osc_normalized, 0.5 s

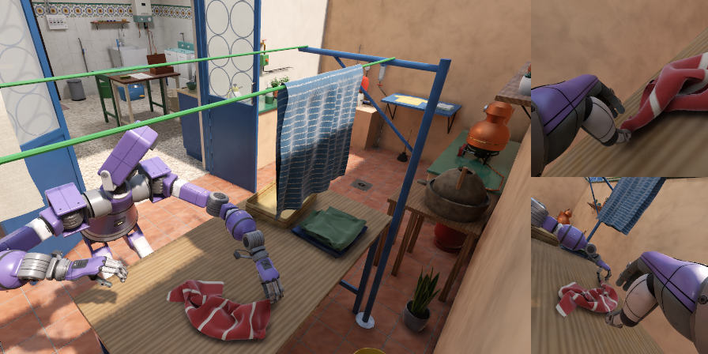R 520 -182 202, 32 48 -82, 45 68 57, 50, tips 15 14 125, 21 80 125, 4 79 125, -12 80 122. L 823 229 37, 42 -13 -90, -86 26 -44, 30, tips 15 -24 124, 21 -69 125, 4 -69 126, -13 -70 121. Base. Camera 1333 -347 995, -60 62 -50, 70 71 4

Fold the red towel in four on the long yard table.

[0.000, 0.000, 0.000, 0.000, 0.000, 0.000, -0.05, 0.000, 0.000, 0.000, 0.000, 0.000, 0.000, 0.000, 0.000, 0.000, 0.000, 0.000, 0.000, 0.000, 0.002, 0.006, 0.000, 0.000, 0.000, 0.16, -0.001, 0.038, 0.001, 0.000, -0.034, -0.001, 0.000, -0.033, 0.001, 0.000, -0.034, 0.000, 0.000, 0.000, 0.000]
